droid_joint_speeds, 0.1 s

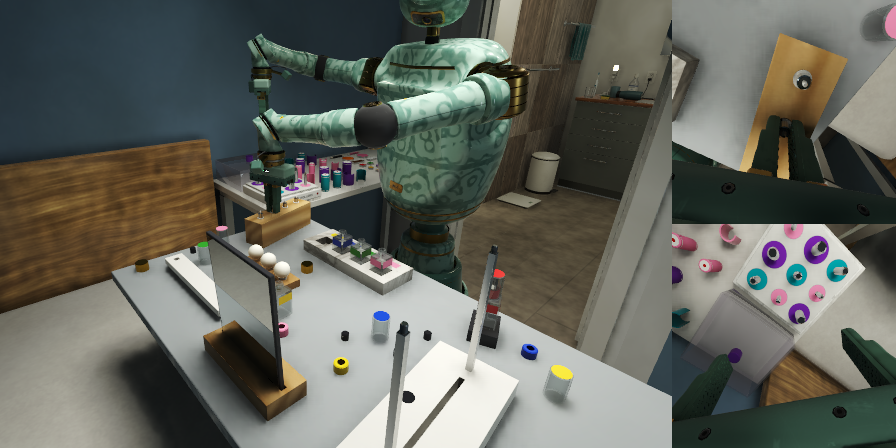R joints 118 88 -97 111 142 -128 94, 377 -465 1056, -1 0 -100, 42 91 0, 110. L joints 87 -4 -93 63 111 -99 -49, 508 -65 882, 1 0 -100, 53 -85 0, 11. Torso joints 313. Base. Camera 854 868 1275, -46 -79 -41, -87 49 2

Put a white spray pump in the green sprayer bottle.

[0.00, 0.00, 0.00, 0.00, 0.00, 0.00, 0.00, 0.00, 0.02, 0.02, 0.01, 0.04, 0.03, -0.02, 0.03, 1.00, 0.000, 0.000, 0.000, 0.00]
